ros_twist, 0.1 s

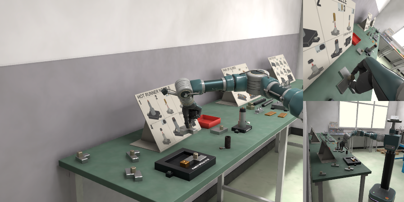R 502 -534 132, 0 -1 -100, -39 -92 1, 6, tips 15 32 124, 16 60 125, 7 45 63, -10 43 56, -22 41 51. Base. Camera 527 981 610, 10 -97 -23, -100 -10 -1

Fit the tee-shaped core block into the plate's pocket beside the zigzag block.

twist: {linear: {x: -0.002, y: 0.232, z: 0.000}, angular: {x: -0.03, y: 0.01, z: 0.38}}
gripper: {position: 0.000}
thumb: {thumb_x: 0.000, thumb_y: 0.000, thumb_z: 0.000}
index: {index_x: 0.000, index_y: 0.000, index_z: 0.000}
middle: {middle_x: 0.000, middle_y: 0.000, middle_z: 0.000}
ring: {ring_x: 0.000, ring_y: 0.000, ring_z: 0.000}
little: {little_x: 0.000, little_y: 0.000, little_z: 0.000}
cmd_vel: {linear: {x: 0.000, y: 0.000}, angular: {z: 0.00}}
